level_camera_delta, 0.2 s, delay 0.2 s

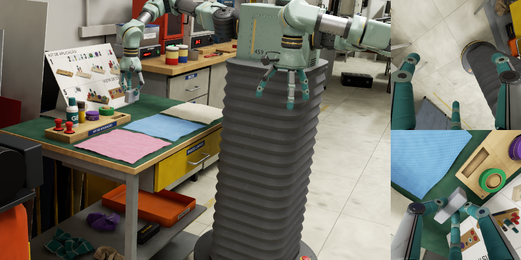R -245 466 1911, 0 100 0, -95 0 30, 16, tips 0 -26 147, 5 8 147, -11 6 143. L 285 317 1341, 0 100 0, -87 0 50, 142, tips 0 82 147, 71 -41 147, -71 -41 147. Base. Camera 1382, 2 31 95, 100 -6 0

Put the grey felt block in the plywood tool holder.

R470499434500497500485t500515494i493483493m502498499 L500500500500500500500 B500500500
